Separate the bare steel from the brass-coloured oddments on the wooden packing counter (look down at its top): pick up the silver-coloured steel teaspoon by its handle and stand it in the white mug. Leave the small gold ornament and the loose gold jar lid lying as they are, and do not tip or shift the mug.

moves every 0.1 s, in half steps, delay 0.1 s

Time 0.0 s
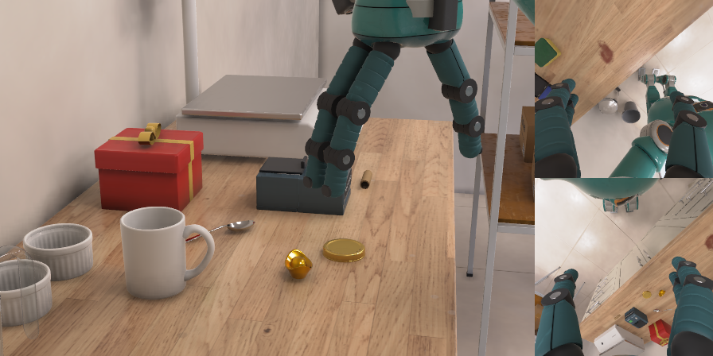C519 R603527442500600500415500447126t500425646i512574647m488574647e661505472 L525546396499600501584500554126t500575645i512426647m488426647e544516329

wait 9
L498500499t500499500i500501500m500501500
L490502500503500500500t500491500i500509500m500509500
L483506500504498501500t500488500i500512500m500512500e478518497
L487504501t500489500i500511500m500511500
L496502499t500492500i500511500m500511500
Lt500493500i500511500m500511500
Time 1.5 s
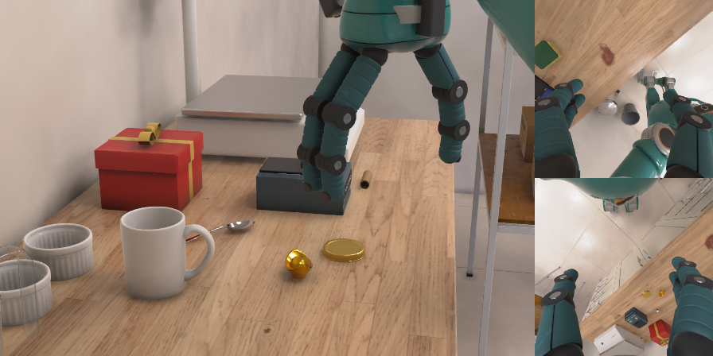C519 R602527442500600500415500447126t500425646i512574647m488574647e661505472 L522547396499600503584499554109t500564646i512437647m488437647e541519328

Lt500494500i500511500m500511500
Lt500494500i500511500m500511500
L497500500t500494500i500511497m500511497
L490502500503500500500t500493499
L480506501506500499500t500492499i500505496m500505496
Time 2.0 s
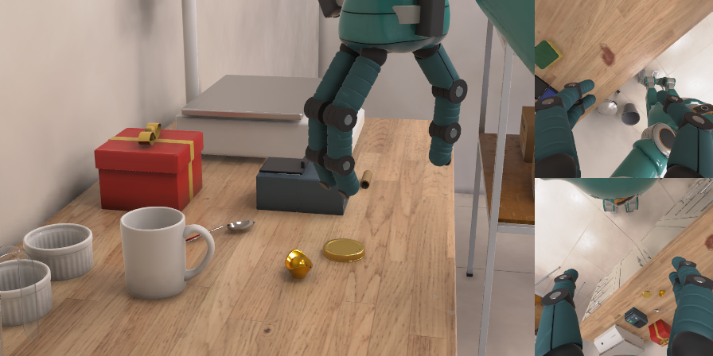C519 R602527442500600500415500447126t500425646i512574647m488574647e661505472 L522547396499600503584499554084t500555646i512453646m488453646e541519328

L467512501507498500500t500491498i500502498m500502498
L456518503509496501500t500498499i500502499m500502499e469532495
L448524508512496501500t500494501i500507499m500507499e459544496
L439530513513496502500t500497498i500500499m500500499e454550499
L432536521513496502500t500492500i500503500m500503500e451554504
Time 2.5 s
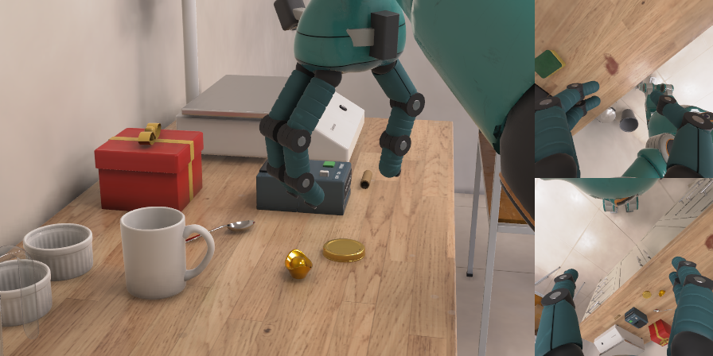C519 R603527442500600500415500447126t500425646i512574647m488574647e660505472 L512550396499599510583495556068t500546645i512460643m488460643e534526327

L429544528513498502500t500500498i500497500m500497500e446560514
L429552538513500502500t500500497e445564523
L432558552512500504500e443568533
L436562567511502505500t500500498i500498500m500498500
L443564582509504509500e449566559
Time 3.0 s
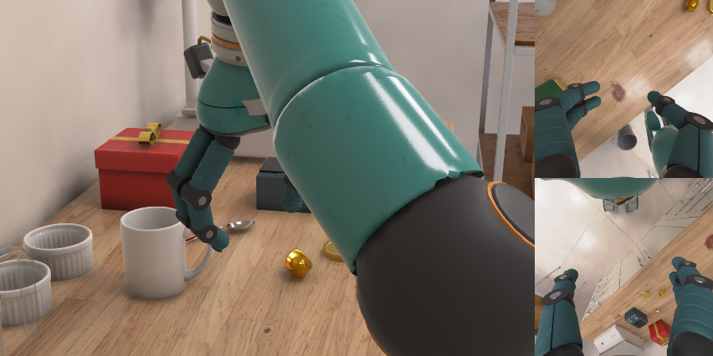C519 R603527442500600500416500447126t500425646i512574647m488574647e661505472 L493563405497597523582489557064t500542642i512460642m488460642e519543332

L453562594506506509500e454562573
L466556611506508512500e460556584
L481548621506510516500e470542591
L494542627503512520500e479536600
L507532632504516522500e488526604
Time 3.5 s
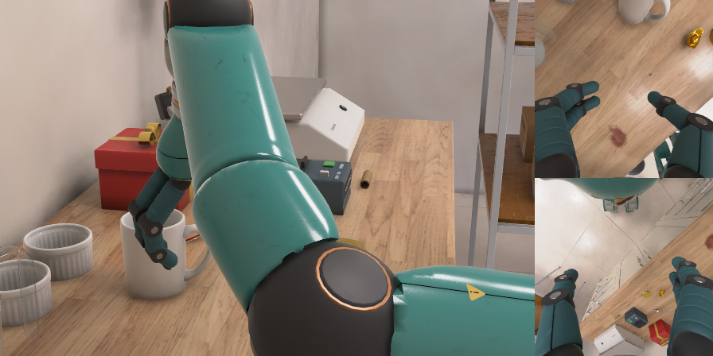C519 R602527442500600500415500447126t500425646i512574647m488574647e661505472 L481579432491595528586493551065t500541641i512459642m488459642e507559353

L519522633503516524500e497520605
L530508628503516527500e506510599
L539500625504518529500e513502600
L545490617504518529500e520494590
L548484605505516528500
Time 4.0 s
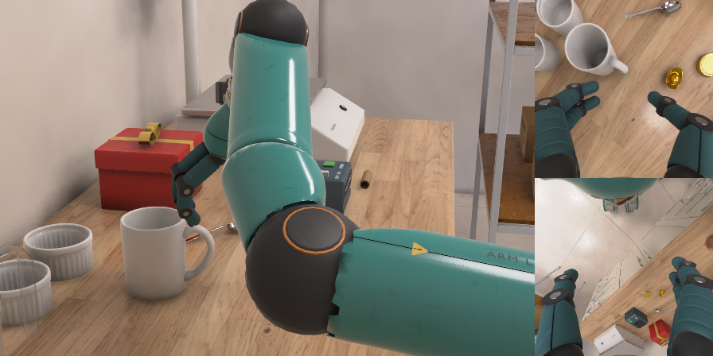C519 R603527442500600500415500447126t500425646i512574647m488574647e660505472 L486584468474591532592513537065t500541641i512459642m488459642e507563382

L549478593506514526500
L547482579506512523500
L543478564505512521500
L534480549503510517500
L526484536502506514500
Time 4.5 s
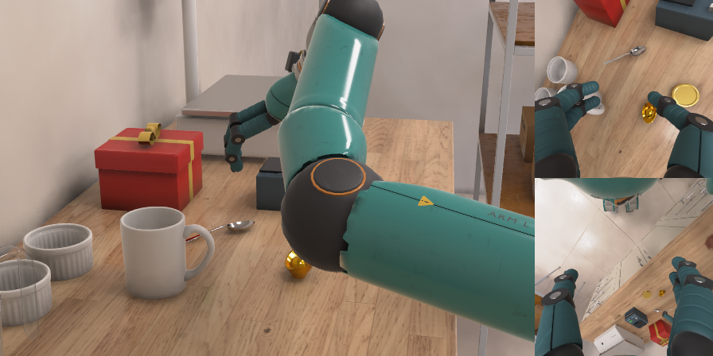C519 R603527442500600500415500447126t500425646i512574647m488574647e661505472 L499579492459582540591533525065t500541641i512459642m488459642e514560401

L517492521501504508500
hold
L500500500502500501500
hold
L500500500
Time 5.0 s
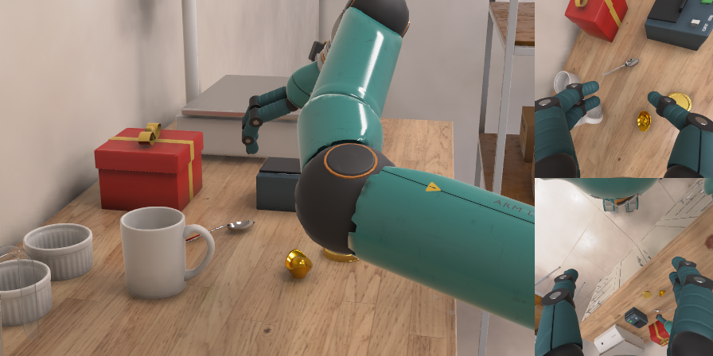C519 R603527442500600500415500447126t500425646i512574647m488574647e661505472 L502577498455579542589539523065t500541641i512459642m488459642e516559406

hold
L489504509
L473510520501498498500
L458520536502496497500
L445532547505494496500
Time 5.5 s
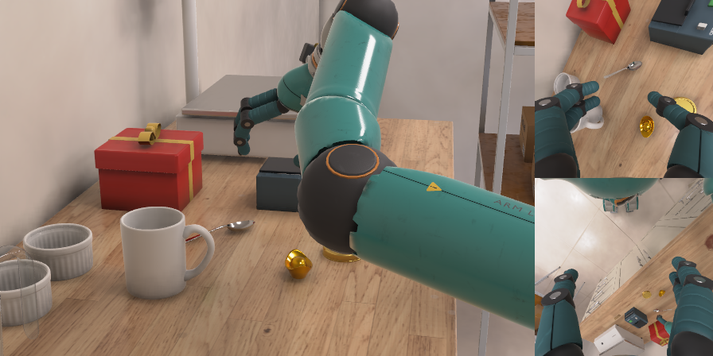C519 R603527442500600500415500447126t500425646i512574647m488574647e661505472 L499578501455579542589538524065t500541641i512459642m488459642e517560407

L437544551505492496500
L437554551506490495500
L445566547508490496500
L451574542508490496500
L463572532
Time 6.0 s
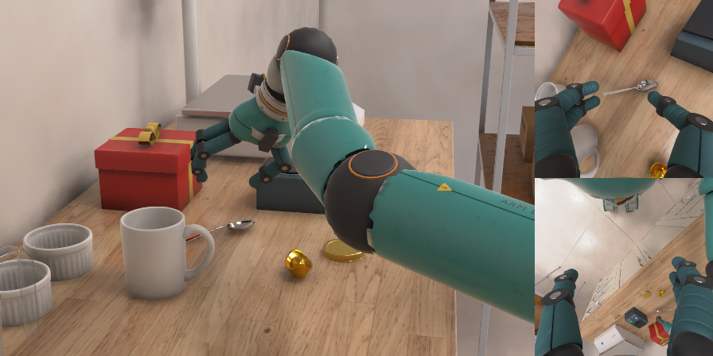C519 R603527442500600500415500447126t500425646i512574647m488574647e661505472 L483593513455579542589532533065t500541641i512459642m488459642e524564417

L475566522503496500500
L485554514
L491540509
L495528504
L499520502
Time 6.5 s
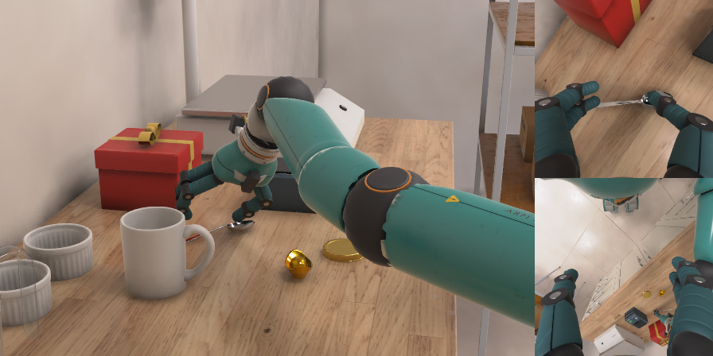C519 R603527442500600500415500447126t500425646i512574647m488574647e661505472 L478608518455579542588531536065t500541641i512459642m488459642e529571423

L502510501
Lt500501501
Lt500502501
hold
Lt500503501
L505504493
L510502485t500503501
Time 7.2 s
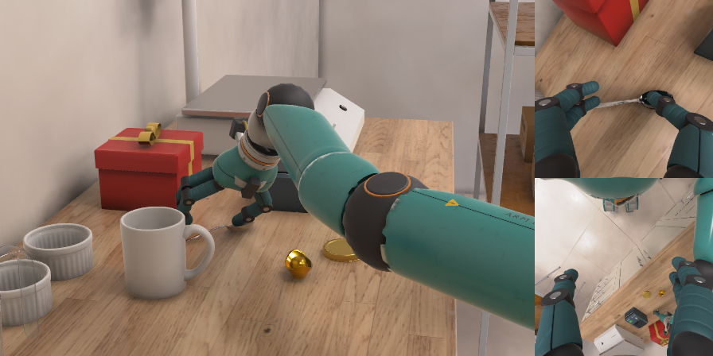C519 R603527442500600500415500447126t500425646i512574647m488574647e661505472 L478609518455579542588531536064t500540641i512459642m488459642e529572423

L517502475496502499500t500504500
L526504467t500503500
L531506463495500497500t500503500
L532506459495500497500
L532506459494502498500
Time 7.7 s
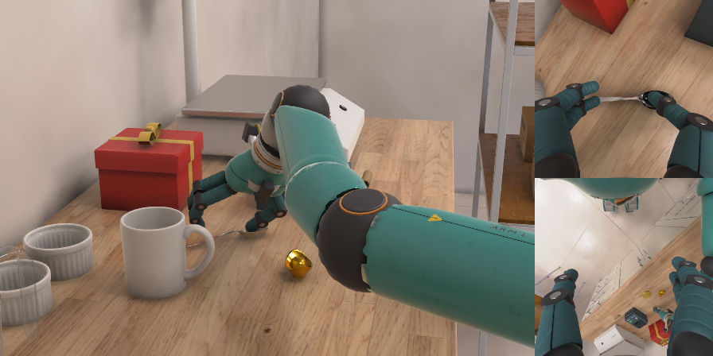C519 R603527442500600500415500447126t500425646i512574647m488574647e661505472 L483609512456580542589530535066t500542641i512459642m488459642e521573415

L532508459494502498500
L533508460493502495500
L533508460t500503501
L532508461494500498500
L532508461494500498500
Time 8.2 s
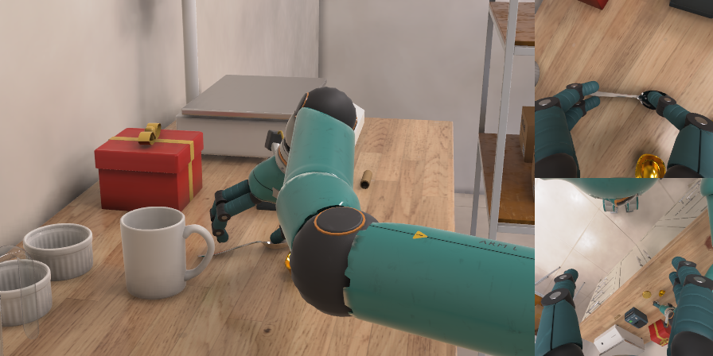C519 R603527442500600500415500447126t500425646i512574647m488574647e661505472 L492609502459582540590529533065t500542641i512459642m488459642e515574405

L526508467494502498500
L518508474494502498500
L511498484
L507484493t500502499i500502498m500502498
L506464499496494499500t500495494i500510488m500510488
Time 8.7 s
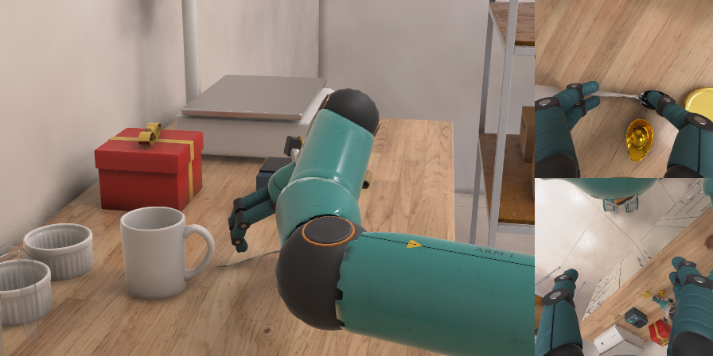C519 R603527442500600500415500447126t500425646i512574647m488574647e661505472 L498608494460583538590529532066t500542642i512459642m488459642e512573400

L508450503495484497500t500487488i500512489m500512489
L514442505495478494500t500488489i500511491m500511491
L521440505493472493500t500492493i500509497m500509497
L527444507490470493500i500511499m500511499
L531452507490470493500t500497500i500505500m500505500
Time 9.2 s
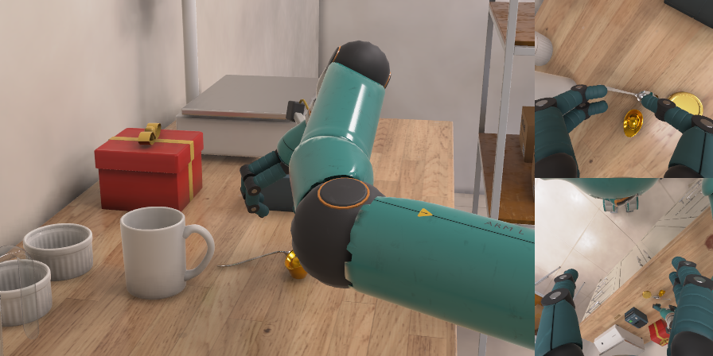C519 R603527442500600500415500447126t500425646i512574647m488574647e661505472 L502595495459587528586526544040t500530630i512473631m488473631e517566407

L529464508495476494500t500495500i500505500m500505500
L523476506496482495500t500492500i500503500m500503500
L515488503497488498500t500495500i500503500m500503500
Lt500496500
L502498501t500496500
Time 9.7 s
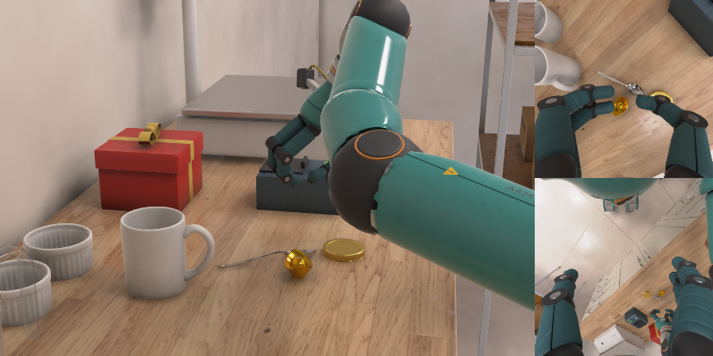C519 R603527442500600500415500447126t500425646i512574647m488574647e661505472 L508587496460590515577525559025t500523630i512481631m488481631e525560418

Lt500499499i500502499m500502499
Lt500499500i500501500m500501500
L491508499501496498500t500499499i500502499m500502499
L482516497500488497500t500498500i500499500m500499500
L472526495499480494500i500499500m500499500
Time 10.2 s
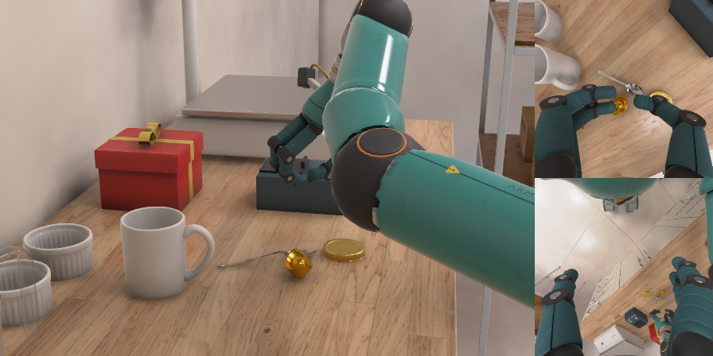C519 R603527442500600500415500447126t500425646i512574647m488574647e661505472 L508587496460590514576524560021t500520630i512483630m488483630e525560418

L465532495500472493500
L460538494502468494500
L460540494503466492500
L463540496501466491500
L467536499501466491500
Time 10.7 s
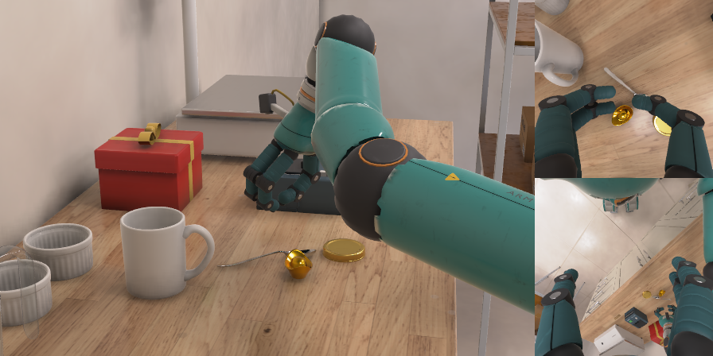C519 R603527442500600500415500447126t500425646i512574647m488574647e661505472 L499597494463593505559520578020t500519629i512482630m488482630e526563420

L471536499503466492500
L472534498502466494500
L475536497502472494500
L480536498501482496500
L483536496500490497500
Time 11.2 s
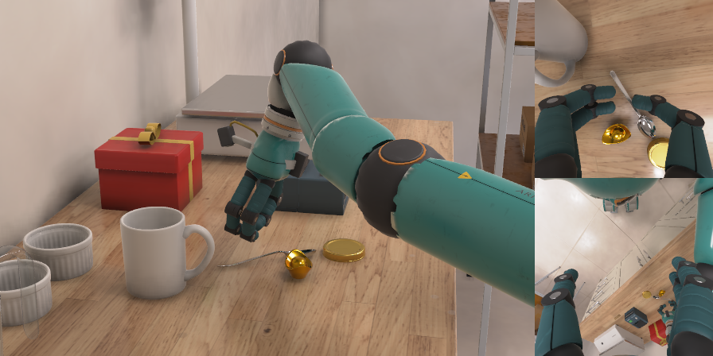C519 R603527442500600500415500447126t500425646i512574647m488574647e661505472 L491607493470595495534515593020t500519629i512482630m488482630e532565426

L487532498
L491528499
L496520499
L497512500
hold
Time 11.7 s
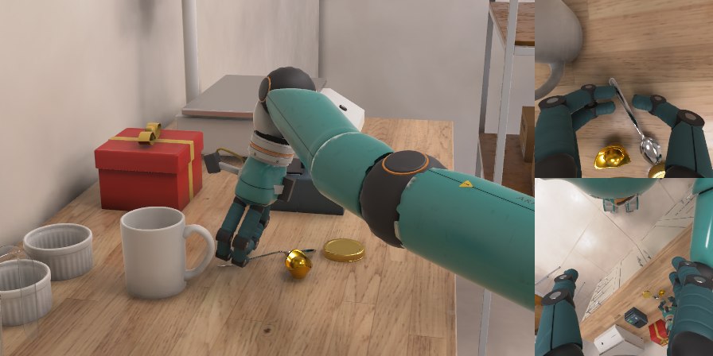C519 R603527442500600500415500447126t500425646i512574647m488574647e661505472 L488615492472596494530515594020t500519629i512482630m488482630e533568427

hold
L500502500
L500504500
L500504500
hold
hold
Lt500496500i500505500m500505500
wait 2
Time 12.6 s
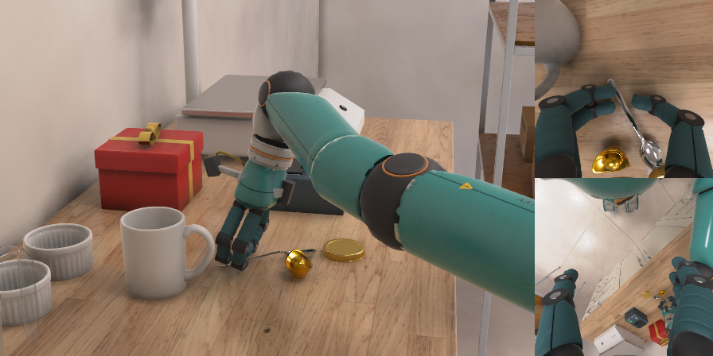C519 R603527442500600500415500447126t500425646i512574647m488574647e661505472 L488616492472596494530515594018t500518629i512483630m488483630e533568427

Lt500497501i500505500m500505500
Li500505500m500505500
Lt500497501
Lt500497500i500505500m500505500
Lt500496500i500505500m500504500
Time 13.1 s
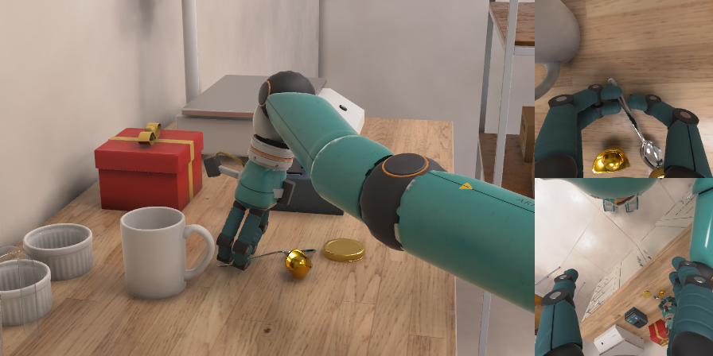C519 R603527442500600500415500447126t500425646i512574647m488574647e661505472 L488616492472596494530515594005t500513629i512490630m488490630e533568427

Lt500496500i500505500m500504500
Lt500499500m500504501
Lt500500499i500500499m500501500
Lt500499498i500500499m500501499
L500502500
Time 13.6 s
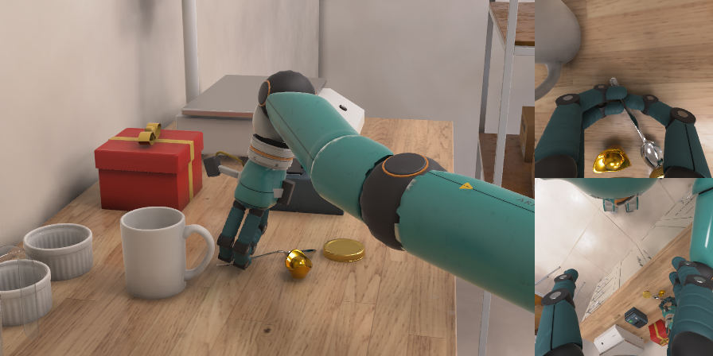C519 R603527442500600500415500447126t500425646i512574647m488574647e661505472 L488616492472596494530515594000t500510629i512495630m488493630e533568427

L500496500502500501500t500496498i500502499m500503499
L500488500
L500482500t500498500i500501500
L500474500502500501500m500502500
L500466500503500502500
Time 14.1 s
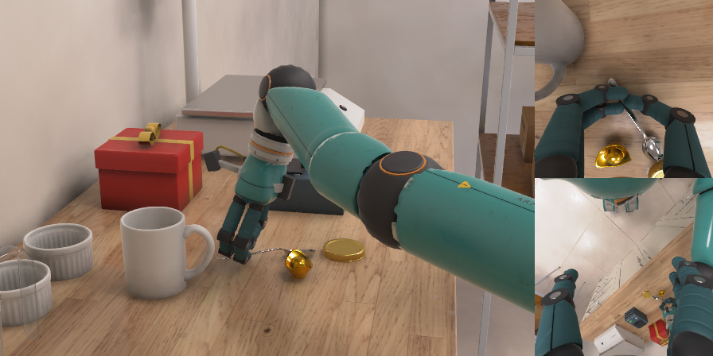C519 R603527442500600500415500447126t500425646i512574647m488574647e661505472 L488613492471596495530514594000t500509629i512496629m488494630e532568427

L500454497503500502500
L503444495503500502500
L507440493t500498498i500501500m500502499
L508440489t500497498m500503499
L507454490
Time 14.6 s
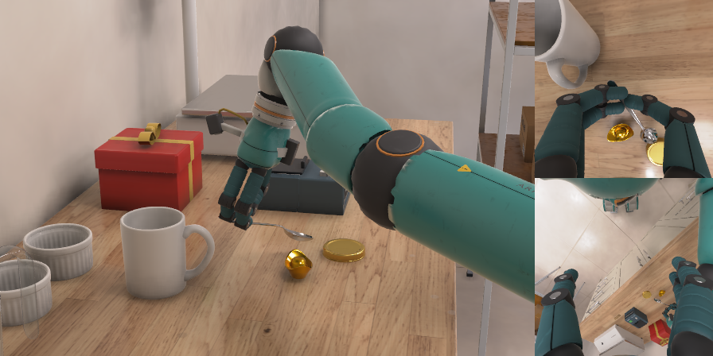C519 R603527442500600500415500447126t500425646i512574647m488574647e661505472 L489599491469595497530513595000t500509630i512497629m488494630e531562424

L503480495
L501496498
hold
hold
L497468498499506509500
L492436494502512518500
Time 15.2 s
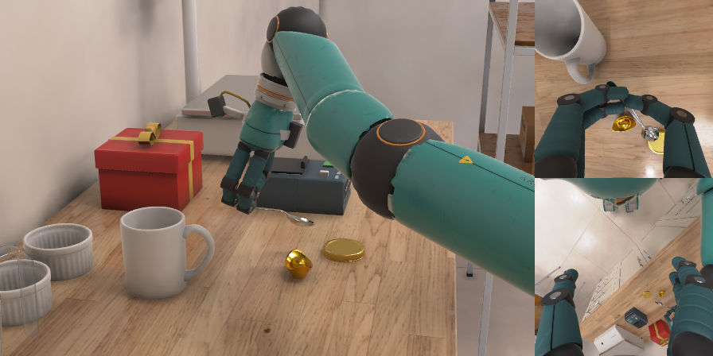C519 R603527442500600500415500447126t500425646i512574647m488574647e661505472 L490595490469595497530513595000t500509630i512497629m488494631e530559423

L485418490504516525500e478476472
L477418484504518529500e475480466
L472424485504520529500
L467430484507520529500
L463448479509520529500
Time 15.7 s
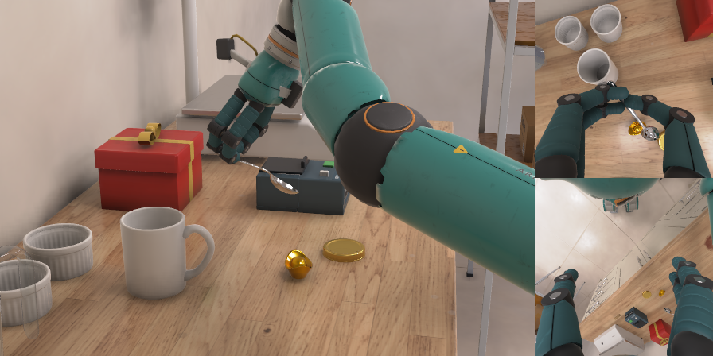C519 R603527442500600500416500446126t500425646i512574647m488574647e661505472 L484574487449586506541518590000t500509630i512497629m488494631e525552416

L459456478509520529500
L454464478509520529500
L454472478510520527500
L453482477513520526500
L451488476513520526500
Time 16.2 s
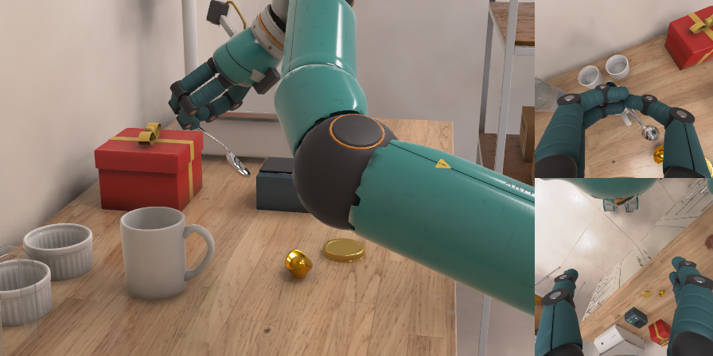C519 R603527442500600500415500447126t500425646i512574647m488574647e661505472 L472562482430567524551523583000t500509630i512497629m488494631e515552400

L451496476514520525500
L453502477516520526500t500497498i500500501m500504498
L454508478517520524500
L461512480517520521500
L468514483513516516500
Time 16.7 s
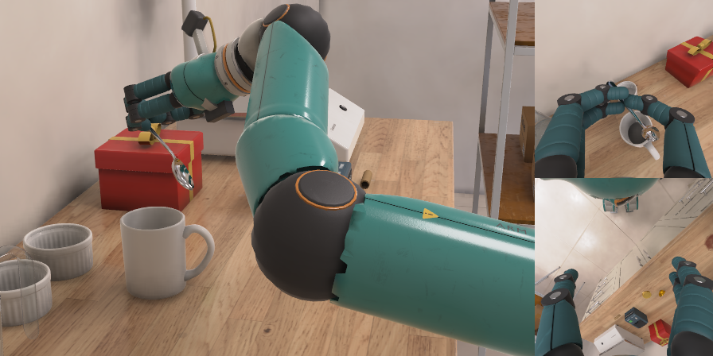C519 R603527442500600500415500447126t500425646i512574647m488574647e661505472 L459560476423544546560526576000t500509630i512497629m488494631e507557378

L475514487509510511500
L485508494505504506500
hold
L500500500
hold
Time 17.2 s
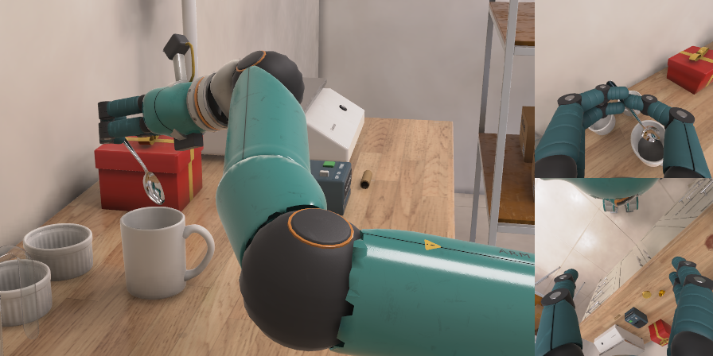C519 R603527442500600500415500447126t500425646i512574647m488574647e660505472 L453562473423533555563527573000t500509630i512498629m488494631e506560369

L500504500
L499520502
L499538504
L499558509501500498500
L499570512
L501572513501500498500
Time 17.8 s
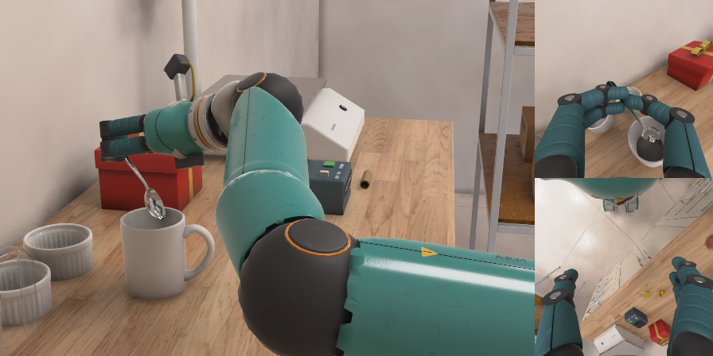C519 R603527442500600500415500447126t500425646i512574647m488574647e660505472 L453570474423533555563527573000t500509630i512498629m488494631e506563369

L499564512
L499550509501500498500
L498538506
L500526503
L502518501
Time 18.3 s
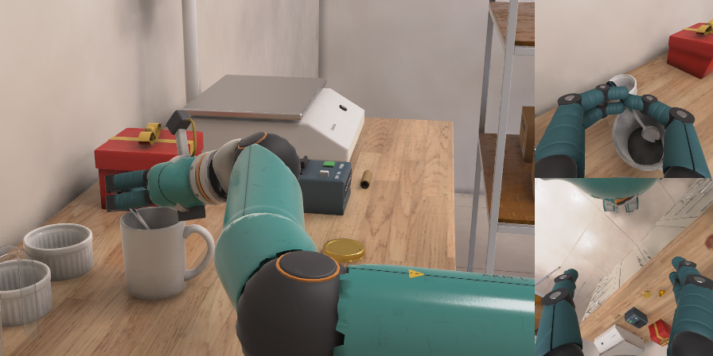C519 R603527442500600500415500447126t500425646i512574647m488574647e660505472 L453585477423533555563525573000t500509630i512498629m488494631e505569371

L500510500
hold
L500500500
hold
Li500501500m500502499
L500498500t500499500i500501500m500501500
L500496500t500501500i500499500m500499500
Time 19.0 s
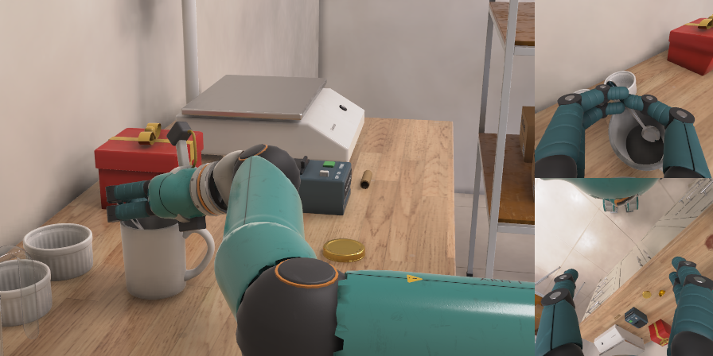C519 R603527442500600500415500447126t500425646i512574647m488574647e660505472 L453588477423533555563525573000t500509630i512498629m488494631e505570371

L500494500t500502500i500497500m500498500
L500494500t500504500i500495500m500496500
L500494500t500505500i500494501m500495500
L501492498t500508500i500489501m500491500
L507484493t500505500m500493500
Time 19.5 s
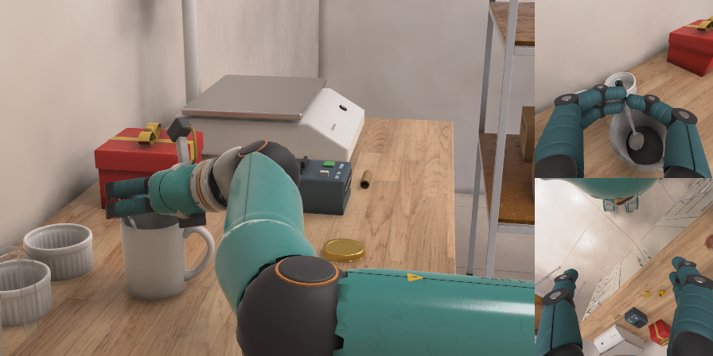C519 R603527442500600500415500447126t500425646i512574647m488574647e660505472 L453587477423533555563525573003t500512630i512494629m488491631e505570371

L516474487t500501500i500495501m500497500
L531460477t500507501i500490501m500492500
L542448468t500509500i500489501m500491500
L551440462i500490500
L556438459t500500499i500499500m500499500
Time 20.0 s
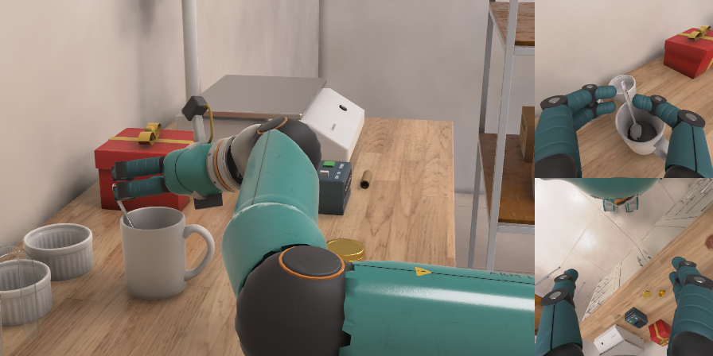C519 R603527442500600500415500447126t500425646i512574647m488574647e660505472 L459578473423533555563525573024t500521630i512481631m488481631e505565366

L552446461t500506501i500494500m500493500
L541456470t500511504i500486507m500486507
L523478484t500515509i500483511m500483511
L508492496t500512510
Li500493506m500493506
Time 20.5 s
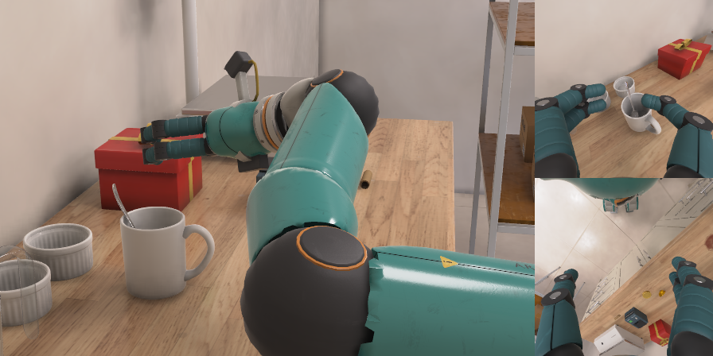C519 R603527442500600500415500447126t500425646i512574647m488574647e660505472 L471565464423533555563525573051t500534634i512466637m488466637e507559359

Li500498502
Lt500501501i500499501m500499501
Lt500501500
Lt500500499
hold
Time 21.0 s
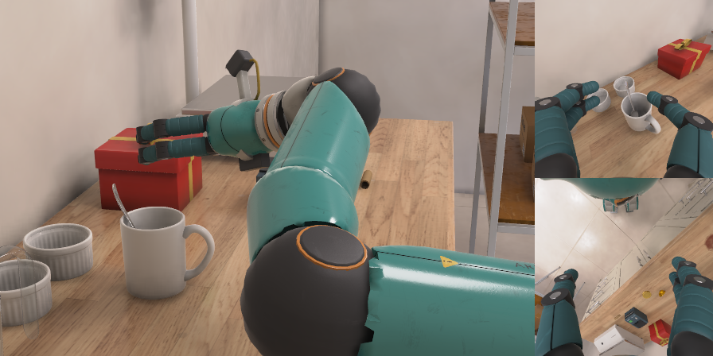C519 R603527442500600500415500447126t500425646i512574647m488574647e660505472 L471565464423533555563525573065t500541642i512459643m488459643e507559359

Lt500501500
hold
hold
hold
hold
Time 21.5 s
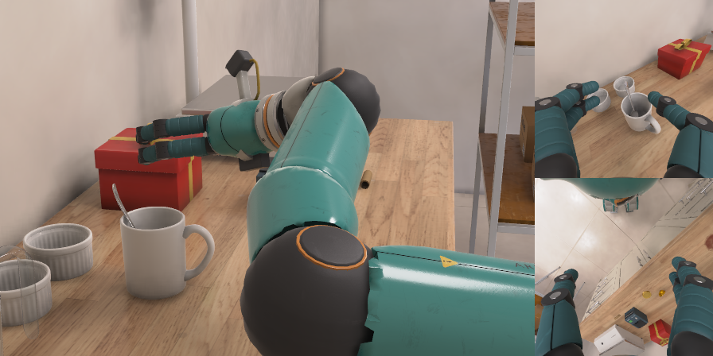C519 R603527442500600500415500447126t500425646i512574647m488574647e660505472 L471565464423533555563525573066t500542641i512459643m488459643e507559359

hold
hold
hold
hold
hold
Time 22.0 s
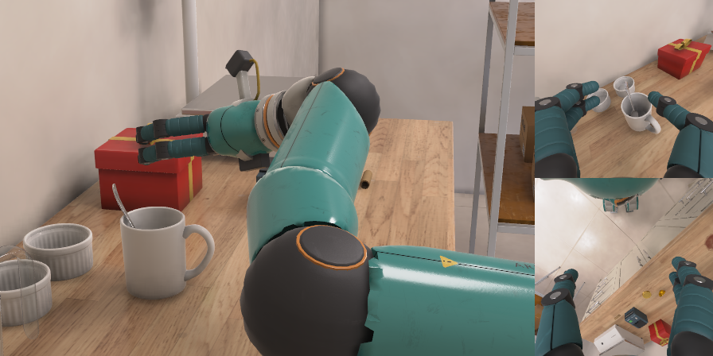C519 R603527442500600500415500447126t500425646i512574647m488574647e660505472 L471565464423533555563525573066t500542641i512459643m488459643e507559359

done
